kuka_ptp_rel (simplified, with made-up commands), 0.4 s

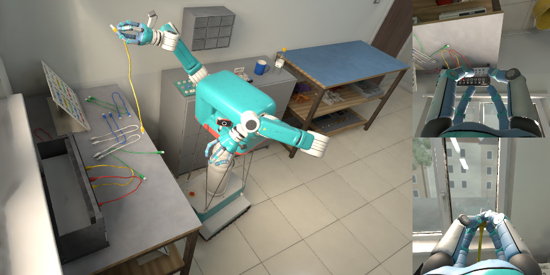R joints 147 50 -98 77 38 -70 -144, 602 -174 687, 93 -26 28, 0 -73 -68, 6, tips 0 -1 121, 7 0 123, 0 18 122, -12 0 122. L joints 131 93 -94 114 107 -69 -15, 477 298 325, 54 -21 -82, -31 85 -42, 36, tips 0 25 123, 25 0 123, 0 -25 123, -25 0 123. Torso joints 292. Base. Camera 1142 821 1164, -57 -50 -66, -74 66 14

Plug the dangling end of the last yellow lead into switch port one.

R: GRIP(0.0)
R: SET_middle({middle_x 1.0, middle_y 0.0, middle_z 0.0})
R: SET_ring({ring_x 0.0, ring_y 1.0, ring_z 0.0})
L: PTP_REL {A1 0.03, A2 0.10, A3 0.05, A4 0.06, A5 0.04, A6 -0.08, A7 -0.02}
L: GRIP(35.8)
